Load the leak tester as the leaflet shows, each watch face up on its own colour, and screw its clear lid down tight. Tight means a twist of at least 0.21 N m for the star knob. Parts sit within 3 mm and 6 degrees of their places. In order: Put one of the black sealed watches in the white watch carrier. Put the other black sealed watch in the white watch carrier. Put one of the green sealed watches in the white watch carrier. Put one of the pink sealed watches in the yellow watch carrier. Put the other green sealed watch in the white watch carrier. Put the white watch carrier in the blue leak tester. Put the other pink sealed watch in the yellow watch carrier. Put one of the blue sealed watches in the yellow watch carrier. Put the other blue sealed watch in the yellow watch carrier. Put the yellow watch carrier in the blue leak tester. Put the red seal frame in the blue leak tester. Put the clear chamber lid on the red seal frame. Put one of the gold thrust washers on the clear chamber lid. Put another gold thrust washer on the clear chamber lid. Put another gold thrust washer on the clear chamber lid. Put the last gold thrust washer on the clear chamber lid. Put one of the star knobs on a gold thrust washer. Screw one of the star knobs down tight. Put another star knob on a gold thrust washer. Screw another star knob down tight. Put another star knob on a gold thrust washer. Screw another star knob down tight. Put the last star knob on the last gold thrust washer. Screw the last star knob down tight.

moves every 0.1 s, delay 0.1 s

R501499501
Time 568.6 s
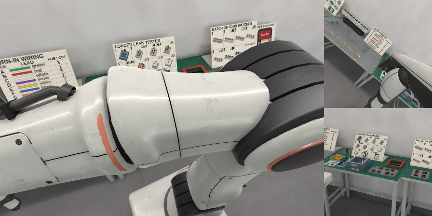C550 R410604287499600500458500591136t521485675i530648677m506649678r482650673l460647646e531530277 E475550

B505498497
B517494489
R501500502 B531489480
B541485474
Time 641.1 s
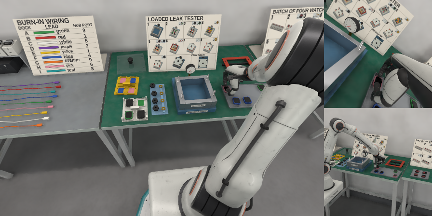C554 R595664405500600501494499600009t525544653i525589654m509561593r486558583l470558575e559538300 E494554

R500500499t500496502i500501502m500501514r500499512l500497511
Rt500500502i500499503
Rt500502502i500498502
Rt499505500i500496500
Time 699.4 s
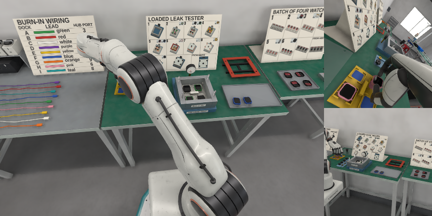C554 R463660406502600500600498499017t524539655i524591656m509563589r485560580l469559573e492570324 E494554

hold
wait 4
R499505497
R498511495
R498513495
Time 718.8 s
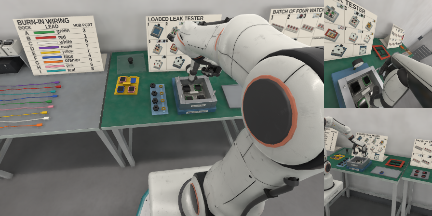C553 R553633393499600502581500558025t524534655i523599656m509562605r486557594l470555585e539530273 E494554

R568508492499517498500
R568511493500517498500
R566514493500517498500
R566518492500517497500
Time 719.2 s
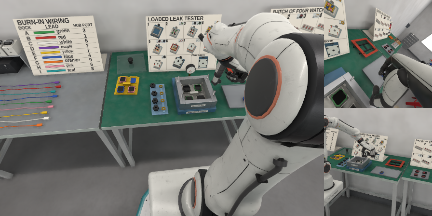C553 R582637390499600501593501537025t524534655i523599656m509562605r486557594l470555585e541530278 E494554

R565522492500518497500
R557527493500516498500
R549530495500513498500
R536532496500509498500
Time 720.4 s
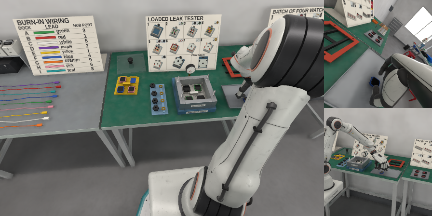C553 R617661386501600500600499506025t524534655i523599656m509562605r486557594l470555585e553537300 E494554

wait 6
R499499499
hold
hold
hold
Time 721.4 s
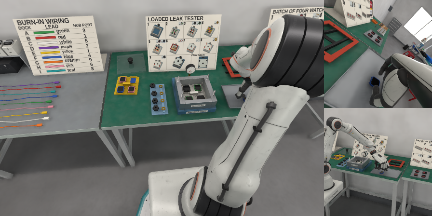C553 R617661386501600500600499506025t524534655i523599656m509562605r486557594l470555585e552537301 E494554

R501504500t500501500
R501509500t500504499i500497499m500500499r500500499l500500499
R501511500t500502500i500498500m500500501r500501500l501500500
R501509500501500500500t500503499i500497499m499500500r500500499
R501506499t501506498i501494498m500500496r500500496l500501497
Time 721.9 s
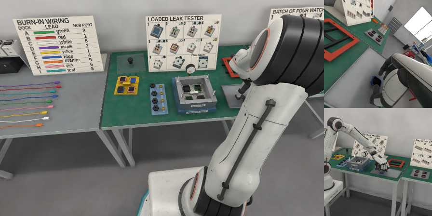C553 R617664386501600500600499506022t524537654i524597656m509562605r486557594l470555584e553538302 E494554

R500503499t500501500i500499500m500500501r500500499l500501500
Rt500498501i500501501m500500502r500500501l500500501
Rt500496502
R500500499
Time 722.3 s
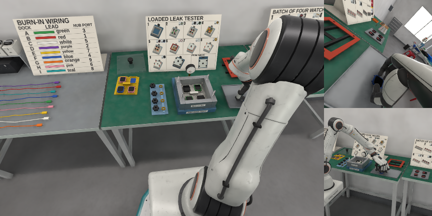C553 R618666386501600500600499506019t524539654i524595656m509562605r486557593l470556584e554538303 E494554

hold
Rt500505500i500498500
Rt500507500i500496501
hold
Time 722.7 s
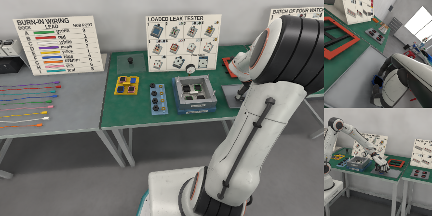C553 R618667386501600500600499506020t524538655i524596656m509562606r486557594l470556584e554539303 E494554

Ri500495500
Rt500499499i500498499m500500499
Rt500502498i501495497m500500496r500501497l500500497
Rt501505497i502493496m500500495r500500496l501500496
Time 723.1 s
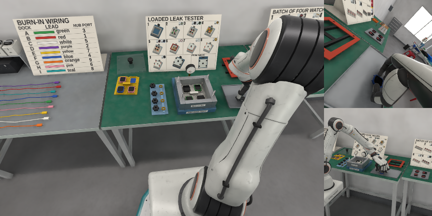C553 R618666386501600501600499506015t524541655i524594657m509562605r486557594l470556584e554539303 E494554

Rt501507497i501494497m500500495r500500496l501501496
Rt501508497i501493498m500500495r500500496l501501496
Rm500500496r500500496
Rm500500496r500501496l500501497
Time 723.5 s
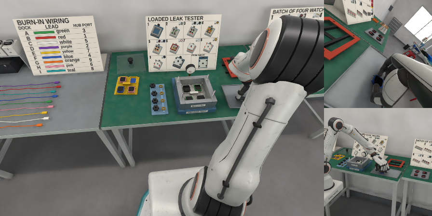C553 R618667386501600500600499506016t524540655i525593656m509562599r486557589l470556580e554539303 E494554

Rm500500496r500501496l500501497
Rm501500496r499501496l500501497
R499498500m501500496r499501496l500501497
R499492500m500501497l500501497
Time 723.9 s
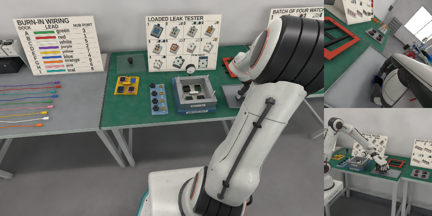C553 R618666386501600501600499506016t524540655i525593657m509562593r486558583l470558575e554539303 E494554

R498483500m500501497r500502498l500501498
R493474501
R486468502
R475464505m500501500r499502499
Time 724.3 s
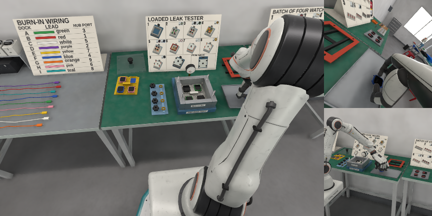C553 R616660387501600501600498506016t524540655i525593657m509563589r486560580l469559573e552537300 E494554

R465462508499501500500
R454466512
R446470514
R442476514499501501500
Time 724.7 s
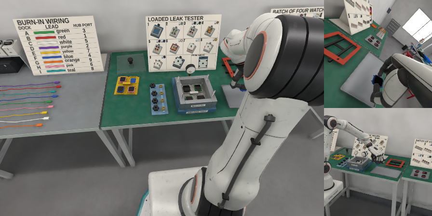C553 R602644390502600501600498505017t524540655i525593657m509564589r485561580l469559572e546534294 E494554

R440480514
R440485515
R440487515
R439490515500501501500
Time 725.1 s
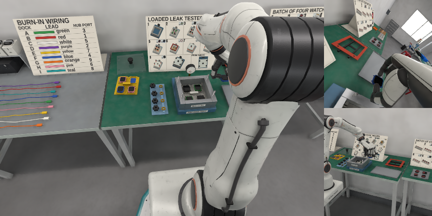C553 R576635397503600501600497504017t524540655i525593657m509564589r485561580l469559572e540534294 E494554

R439493515
R438495515
R437497515499500502500
R438499516
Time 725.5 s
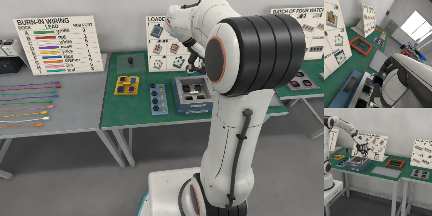C553 R549632403503600501600497502017t524540655i525593657m509564589r485561580l469559572e533536300 E494554

R438501516
R439503515500500501500
R437504515500501501500
R438507515
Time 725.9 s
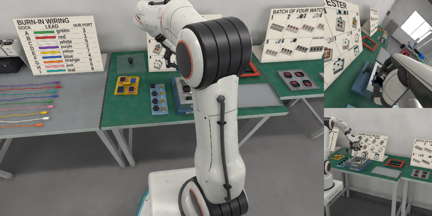C554 R522632410503600500600497502017t524540655i525593657m509564589r485561580l469559572e523543310 E494554

R438510516
R439513515
R441515515500501501500
R444519514
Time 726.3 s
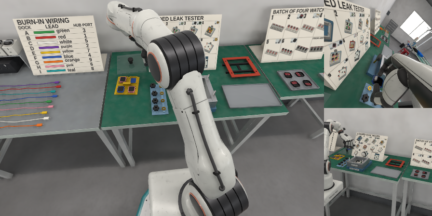C554 R495635417503600499600497501017t524540655i525593657m509564589r485561580l469559572e509556322 E494554

R449522513
R457523511501500502500
R466523509
R473523508
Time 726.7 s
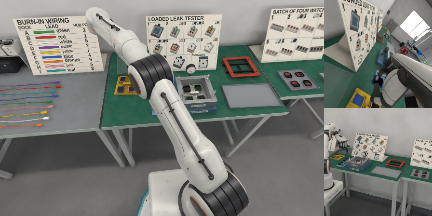C554 R473644422503600499600497499017t524540655i525593657m509564589r485561580l469559572e496577332 E494554

R479525506
R485528505
R492523503
R496516501
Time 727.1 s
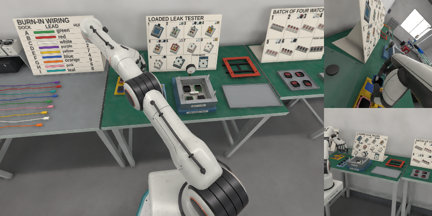C554 R464655425503600499600497499017t524540655i525593657m509564589r485561580l469559572e489597336 E494554

R499507500
hold
hold
hold
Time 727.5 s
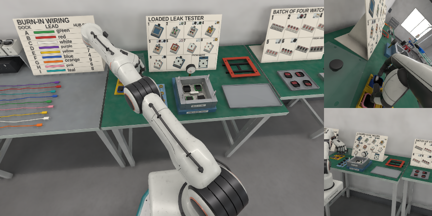C554 R462660425502600499600498499017t524540655i525593657m509564589r485561580l469559572e488600337 E494554

hold
hold
R502498499
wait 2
R502499499
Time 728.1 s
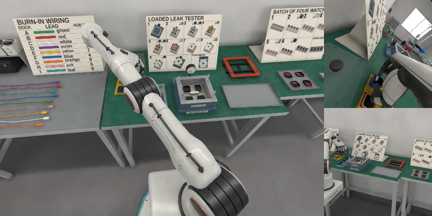C554 R462660425502600500600498499017t524540655i525593657m509564589r485561580l469559572e489600337 E494554

hold
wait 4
R501505496500501500500
R500511494500502500500
R499513495
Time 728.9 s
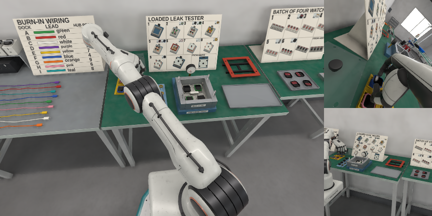C554 R462661425502600499600498498017t524540655i525593657m509564589r485561580l469559572e489599337 E494554

R500511496500501500500
R501507497
R501504499
R501501501
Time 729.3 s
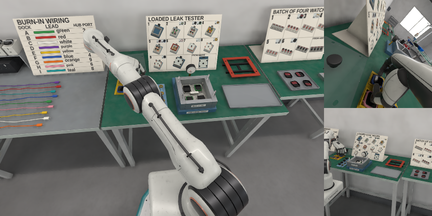C554 R462666424502600499600498497017t524540655i525593657m509564589r485561580l469559572e488599336 E494554

hold
R502500500
R501501500
hold
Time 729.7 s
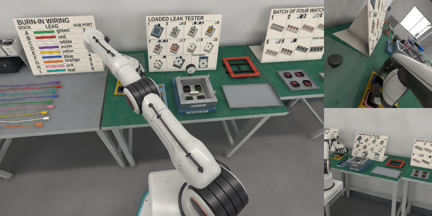C554 R462666424502600499600498497017t524540654i525593657m509564589r485561580l469559572e488601337 E494554

hold
hold
Rt501503499i501496498
Rt501500500i500499500
Rt500499500i500501500
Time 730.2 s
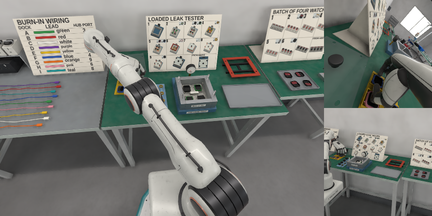C554 R462667424502600499600498497017t524540654i525593657m509564589r485561580l469559572e488601337 E494554

Rt500498500i500502500
hold
Rt500498500i500502500
Rt500497501
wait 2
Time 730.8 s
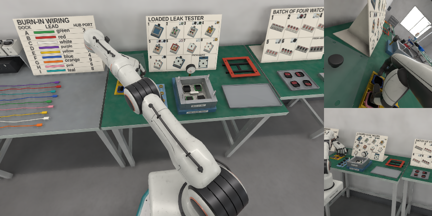C554 R462667425502600499600498497020t524539654i525596657m509564589r485561580l469559572e488601337 E494554

hold
R501496498t500497501
R501490498
R499482496t500499500m500500502r500499501l500499501
R497477492t500501500m500499508r501497504l501497504
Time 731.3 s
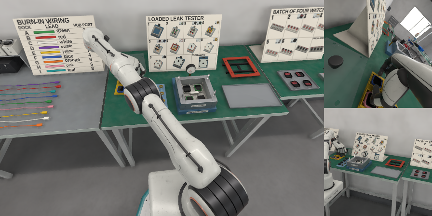C554 R462664424502600499600498497023t524536655i525596657m509564589r485561580l469559572e488601337 E494554

R495477489i499500500m500499508r501495506l501497508
R494481489t500501500m499500509r500498509l501499505
R496488491500500500500m499499508l501500503
Rm500499506r500500503l501500502
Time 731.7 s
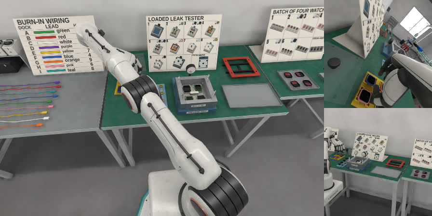C554 R459655421502600500600498497021t524537655i524596657m509563600r486557588l469556579e487597335 E494554

Rm500500503r500500503l500500502
Rm500500502r500500503l500500502
Rr500500503l500500503
Rt500500501i500501502
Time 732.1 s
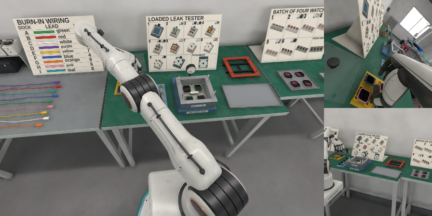C554 R459655420502600500600498497020t524537655i524596657m509562605r486557593l469556582e487595334 E494554

Rt500492510i498512513
Rt500476521i496531521
Rt499459519i498543515
Rt498460509i500535504l501499501
Rt498473499i502515499
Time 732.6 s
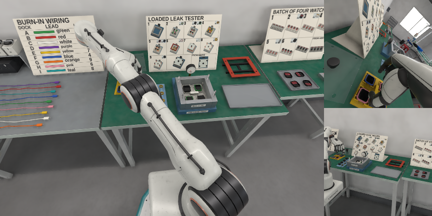C554 R459655420502600500600498497063t524512676i520630678m509562605r486557594l469556584e487595334 E494554

Ri501506499
hold
Rt499498500
hold
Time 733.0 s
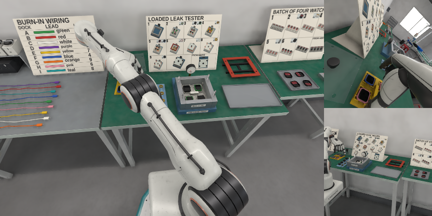C554 R459655420502600500600498497098t522485675i522648676m509562605r486557594l470555585e487595334 E494554

hold
hold
R499497496t501506502i500493502
R497495493500499501500t501512502i500487502
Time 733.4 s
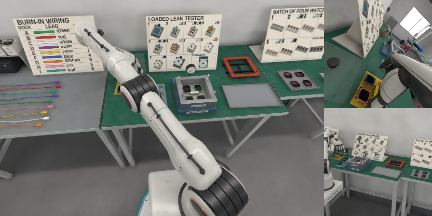C554 R459655420502600500600498497099t521485675i522648676m509562605r486557594l470555585e487594334 E494554

R494495489t500515501i500484501
R493497487501499501500i500489500
R494500489t500508499i500490499
R497500493500499501500t500510500i500488500
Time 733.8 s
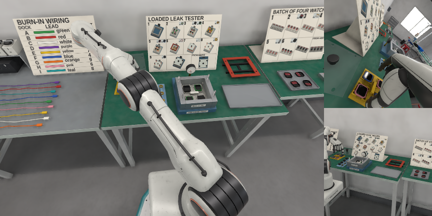C554 R455654416501600500600499498075t521500677i522631678m509562605r486557594l470555585e487588331 E494554

Rt500512500i500488500
Rt500512500i500487500
Rt500510500i500488500
Rt500510500i500490500
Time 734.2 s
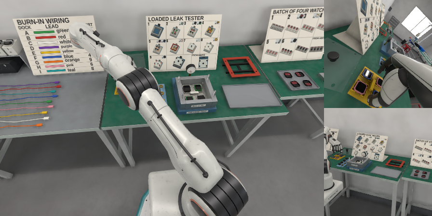C554 R454654415500600500600500499054t521513677i522616678m509562605r486557594l470555585e487586330 E494554

Rt500510500i500495500
Rt500499500i500499500
Rt500506499i500490499m500500498r500501498l500501499
Rt500502500i500498500m500501500r499500500l500501500
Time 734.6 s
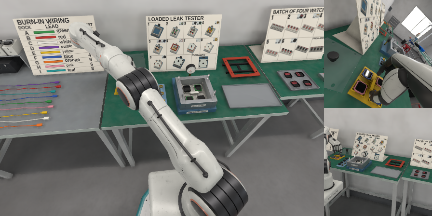C554 R454654415500600500600500499040t522523677i522607678m509562605r486557594l470555585e487586330 E494554

Rt500505500m500500501r500500501
Rt500502500r500500501l500500501
hold
hold
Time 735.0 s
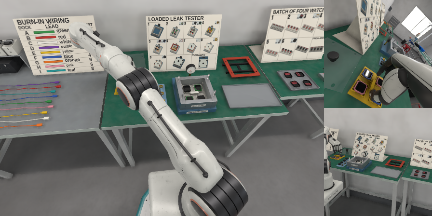C554 R454654415500600500600500499035t521527676i522604678m509562606r486557594l469556585e487586330 E494554

R501506498
R500513498
R500514498
R501511498
R502507499
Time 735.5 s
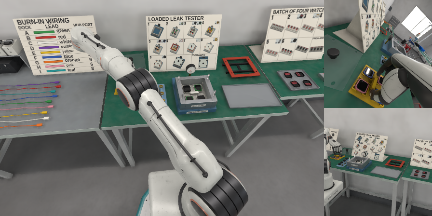C554 R454659414500600500600500499034t521528676i522604678m509562606r486557594l469556585e487586330 E494554

R501505499
hold
hold
hold
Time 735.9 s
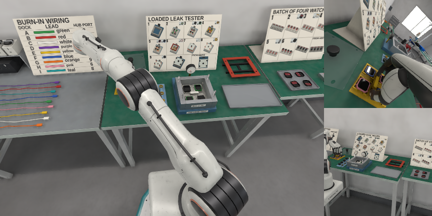C554 R454662414500600500600500499034t521528676i522604678m509562606r486557594l469556585e487587330 E494554

hold
Rt500502500i500498500
Rt500505500i500496500
Ri499496500
Rt500504500i499495500
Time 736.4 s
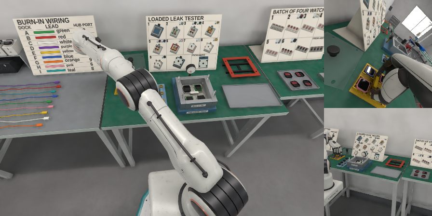C554 R454662415500600500600500499030t522531676i522602678m509562606r486557594l469556585e487586330 E494554

Rt500503500i500495500
Rt500503500i500495500
Rt500503500i500495500
Rt500503500i499500500
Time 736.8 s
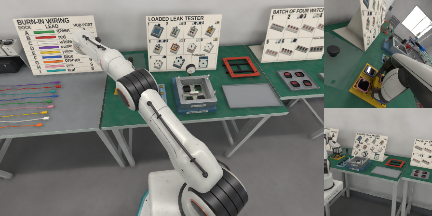C554 R454662415500600500600500499024t522534676i522598678m509562606r486557594l469556585e487586330 E494554

Rt500499500i500498499
Rt500508498i501489497m500500498r500500498l501500498
Rt501517496i503480495m500499495r500500496l501500496
Rt502524494i504475493r500500496
Ri503476493m500500495r500500496l501501496
R501497499t502524494m500500495r500500496l501501496
